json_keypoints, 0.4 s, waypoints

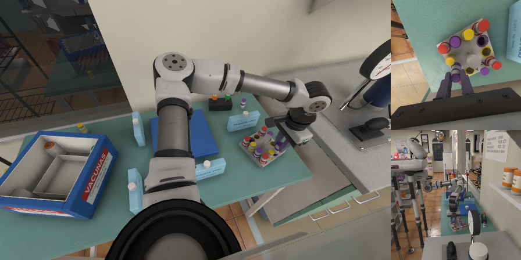R 486 -407 77, -1 0 -100, 100 3 -1, 20. Base. Head -16 52. Camera 243 -20 597, 59 -17 -79, -27 -96 0
{"arm": {"points": [486.9, -407.4, 196.9, 465.9, -407.8, 77.0, 506.1, -406.4, 76.7]}, "base": [0.0, 0.0, 0.000], "head": [-0.275, 0.905]}

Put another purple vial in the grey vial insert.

{"arm": {"points": [487.9, -407.6, 192.4, 470.9, -408.2, 72.5, 503.5, -407.1, 72.3]}, "base": [-0.2, 0.0, 0.000]}
